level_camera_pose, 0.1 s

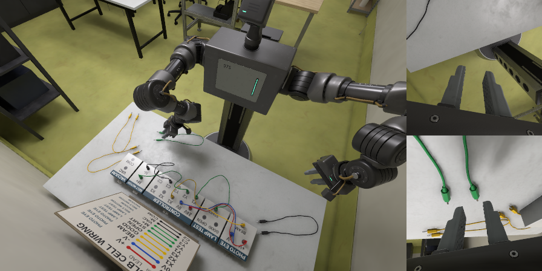R -197 877 560, -58 82 0, 1 1 -100, 26. L 404 612 220, -10 96 27, -51 -28 82, 26. Base. Camera 946, 2 84 53, 100 -3 0
R451719390442582500501501400026 L601653305490596527449472582026 B500500500

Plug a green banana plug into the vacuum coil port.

R449721390442582500501500400026
